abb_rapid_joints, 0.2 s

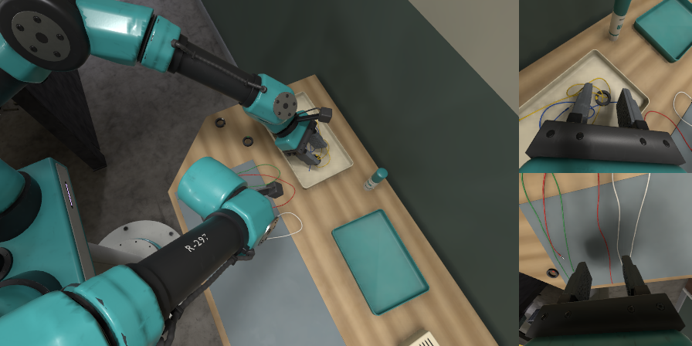R joints -1 30 111 147 -39 28, 536 -175 83, 7 0 -100, -3 -100 0, 50. L joints -21 62 70 35 17 112, 788 -116 47, 46 -61 -64, -80 -60 0, 41. Camera 528 -335 686, 16 34 -93, 89 -45 -1
T_ROB_R: MoveAbsJ [-1.3,30.2,111.3,147.3,-39.3,27.9], vmax, fine, tool0;
T_ROB_R: g_MoveTo 50.0;
T_ROB_L: MoveAbsJ [-21.2,61.9,69.8,34.9,16.9,111.8], vmax, fine, tool0;
T_ROB_L: g_MoveTo 40.6;

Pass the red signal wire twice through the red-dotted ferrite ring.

T_ROB_R: MoveAbsJ [-1.3,30.2,111.2,147.3,-39.4,27.8], vmax, fine, tool0;
T_ROB_L: MoveAbsJ [-20.2,57.0,75.7,42.0,17.6,103.9], vmax, fine, tool0;
